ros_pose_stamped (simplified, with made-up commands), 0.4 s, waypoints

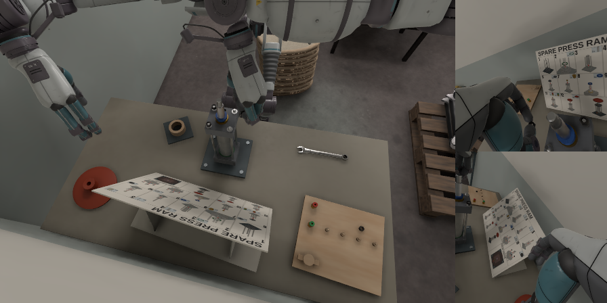R 718 -354 304, 0 0 -100, 80 60 0, 87, tips 21 4 153, 34 111 155, 10 111 155. L 639 43 269, 2 0 -100, -81 -59 -2, 0, tips 24 -43 133, 28 -71 135, 9 -55 81. Base. Camera 999 88 789, -42 -13 -90, -16 98 -6
right_pose: {position: {x: 0.7176, y: -0.3537, z: 0.3045}, orientation: {x: 0.445, y: 0.896, z: -0.002, w: 0.001}}
right_gripper: {position: 0.0869}
right_thumb: {thumb_x: 0.0215, thumb_y: 0.0042, thumb_z: 0.1533}
right_index: {index_x: 0.0339, index_y: 0.1114, index_z: 0.1546}
right_middle: {middle_x: 0.0096, middle_y: 0.1115, middle_z: 0.1546}
left_pose: {position: {x: 0.6388, y: 0.0434, z: 0.2687}, orientation: {x: -0.892, y: 0.452, z: -0.009, w: 0.004}}
left_gripper: {position: 0.0000}
left_thumb: {thumb_x: 0.0245, thumb_y: -0.0433, thumb_z: 0.1332}
left_index: {index_x: 0.0275, index_y: -0.0707, index_z: 0.1354}
left_middle: {middle_x: 0.0089, middle_y: -0.0552, middle_z: 0.0811}
base: {forward: 0.0000, left: 0.0000, turn_left: 0.000}

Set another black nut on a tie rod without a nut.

right_pose: {position: {x: 0.7189, y: -0.3533, z: 0.3041}, orientation: {x: 0.445, y: 0.896, z: -0.001, w: 0.002}}
right_gripper: {position: 0.0867}
right_thumb: {thumb_x: 0.0215, thumb_y: 0.0045, thumb_z: 0.1533}
right_index: {index_x: 0.0339, index_y: 0.1118, index_z: 0.1545}
right_middle: {middle_x: 0.0095, middle_y: 0.1120, middle_z: 0.1546}
left_pose: {position: {x: 0.6132, y: 0.0148, z: 0.2547}, orientation: {x: -0.910, y: 0.414, z: -0.001, w: 0.004}}
left_thumb: {thumb_x: 0.0251, thumb_y: -0.0474, thumb_z: 0.1313}
left_index: {index_x: 0.0281, index_y: -0.0669, index_z: 0.1335}
base: {forward: 0.0001, left: 0.0000, turn_left: 0.000}
